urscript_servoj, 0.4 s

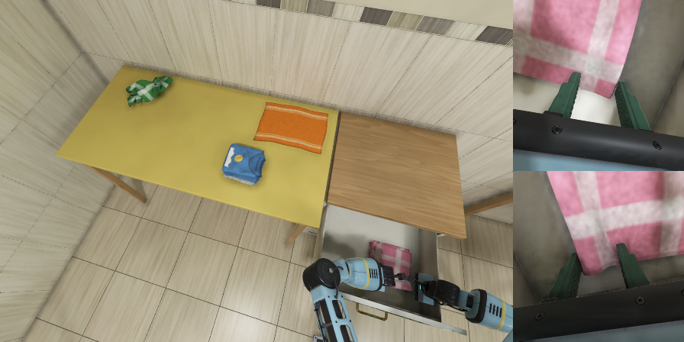R joints 103 27 -102 99 -116 66 -14, 475 -83 602, 7 10 -99, 100 3 8, 46. L joints 108 29 -110 101 68 -53 -9, 467 76 605, 6 -23 -97, -100 -4 -5, 46. Torso joints 297. Base. Camera 305 593 1787, 41 12 -90, 28 -96 -1
servoj([1.7924, 0.4796, -1.7794, 1.7231, -2.0245, 1.1457, -0.2434]) # right
rq_move(150) # right
servoj([1.8925, 0.5117, -1.9214, 1.7679, 1.1951, -0.9193, -0.1494]) # left
rq_move(149) # left
set_torso([0.297])
set_base([0.000, 0.000, 0.0000])

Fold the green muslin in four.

servoj([1.7976, 0.4883, -1.7771, 1.7573, -2.0303, 1.1606, -0.2214]) # right
servoj([1.8985, 0.5205, -1.9177, 1.8011, 1.1853, -0.9335, -0.1264]) # left
